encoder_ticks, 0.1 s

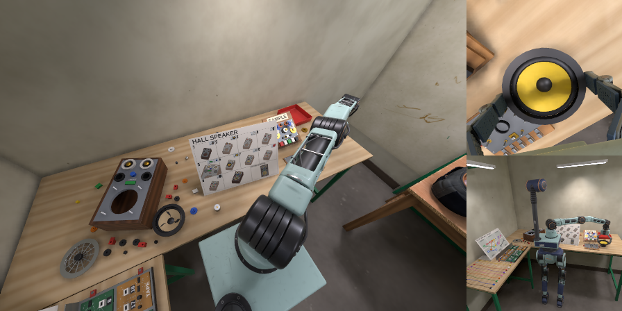R joints 61 84 -14 23 15 73 -44, 345 -635 854, 0 -1 -100, -38 -93 1, 133. Torso joints 419. Base. Head -24 52. Camera -12 104 1548, 56 -25 -79, -41 -91 0
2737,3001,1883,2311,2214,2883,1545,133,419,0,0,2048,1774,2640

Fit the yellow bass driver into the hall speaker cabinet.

2737,3001,1884,2312,2215,2884,1545,123,419,0,0,2048,1775,2640
